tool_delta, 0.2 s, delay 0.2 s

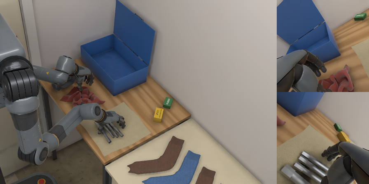R -42 1420 1181, 2 100 1, 82 -2 57, 95, tips 17 -9 123, 29 102 125, 6 103 124, -18 103 121. L -177 1309 1351, 0 100 0, -61 0 -80, 40, tips 17 -18 124, 26 -75 125, 6 -76 124, -15 -75 121. Base. Camera 2242, 5 70 71, 100 -7 0

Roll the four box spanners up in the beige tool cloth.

R500506500500500500480t500511501i499490500m500491500r502486500 L500500500500500500499t500499500i500500500m500501501r500500500 B500500500
